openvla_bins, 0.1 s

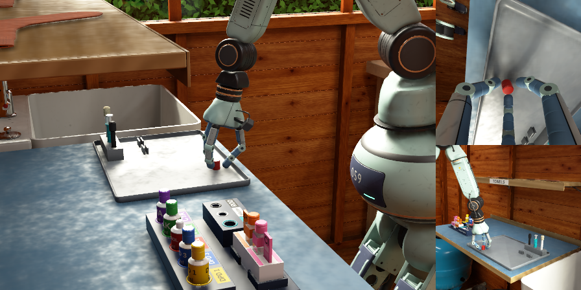R -5 36 1425, -18 95 25, -98 -16 -12, 31, tips 0 -24 147, 21 12 147, -20 12 147. Base. Camera 512, -1 -95 -32

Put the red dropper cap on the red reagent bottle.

128 128 128 128 128 128 35 128 128 128 128 128 128 128 128 128 128 128 128
